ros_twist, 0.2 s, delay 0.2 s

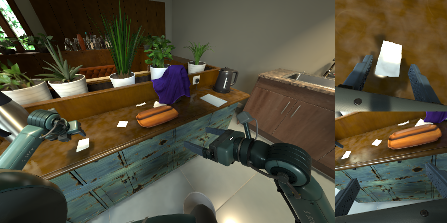R 400 -14 1063, 50 77 -39, 81 -58 -9, 110. L 367 570 933, 36 32 -88, 67 -74 0, 61. Head 15 35. Camera 114 23 1357, 79 21 -57, 26 -97 0

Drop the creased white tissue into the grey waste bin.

right_twist: {linear: {x: 0.000, y: 0.000, z: 0.000}, angular: {x: 0.00, y: 0.00, z: 0.00}}
right_gripper: {position: 0.110}
left_twist: {linear: {x: 0.028, y: 0.018, z: -0.118}, angular: {x: 0.00, y: 0.00, z: 0.00}}
left_gripper: {position: 0.037}
head: {pan: 0.00, tilt: 0.00}
